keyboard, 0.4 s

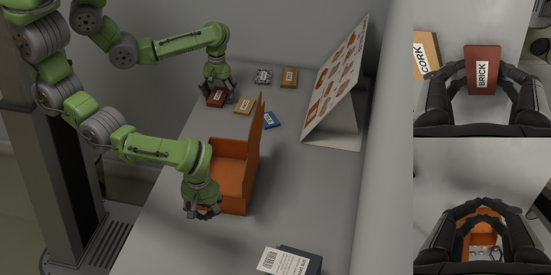R -52 1119 1025, 6 97 25, -97 0 23, 0, tips 18 -6 146, 18 7 146, -18 7 146, -18 -6 146. L -12 1239 1681, 0 100 0, -95 0 30, 52, tips 18 33 146, 18 -34 146, -18 -34 146, -18 34 146. Base. Camera 1253, -3 65 76, 100 4 0

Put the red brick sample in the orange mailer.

R> thumb 0 -1 -1 index 0 2 0 L> a1 r21 x16 thumb 0 -5 -2 index 0 5 -4 middle 0 4 -4 ring 0 -5 -3
